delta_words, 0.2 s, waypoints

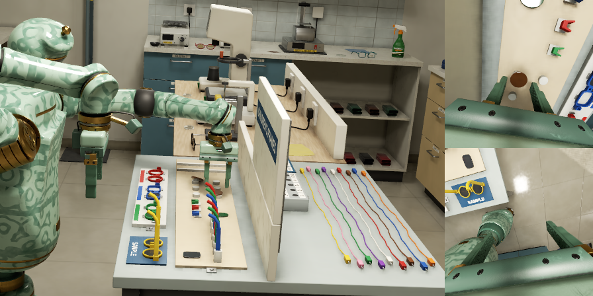R -238 523 1484, 0 100 0, 6 0 -100, 110. L 29 707 2068, 0 100 -1, -100 0 -2, 49. Base. Camera 751, 2 28 96, 100 -6 0

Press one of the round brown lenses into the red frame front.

R right 0 L left 1 tipaway 0 B500500500
